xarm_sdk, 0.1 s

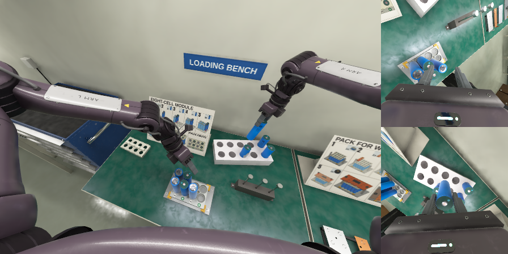R 587 -321 279, -3 14 -99, 53 -84 -13, 39. L 357 16 235, -25 -46 -85, -66 -56 50, 52. Base. Camera 138 5 738, 66 3 -75, 5 -100 0
right.set_servo_cartesian([586.7, -321.3, 278.8, -172.3, -2.8, 31.7])
right.set_gripper_position(304)
left.set_servo_cartesian([356.8, 16.1, 235.4, 149.6, -9.7, -44.4])
left.set_gripper_position(404)
base.move(0.0, 0.0, 0.0)

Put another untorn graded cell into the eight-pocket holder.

right.set_servo_cartesian([557.4, -284.9, 288.4, -159.2, -6.8, 25.5])
right.set_gripper_position(0)
left.set_servo_cartesian([376.3, 23.1, 253.1, 135.5, -11.0, -35.9])
base.move(0.1, 0.1, 0.0)
